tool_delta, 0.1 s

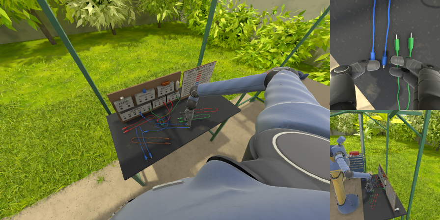R 206 868 600, 0 100 0, -3 0 100, 24, tips 0 -24 158, 15 23 160, -15 22 160. Base. Head -23 49. Camera 908, 0 76 65, 100 0 0

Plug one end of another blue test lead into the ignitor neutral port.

R494499507500500501499t500500500i500500500m500500500 B500500500
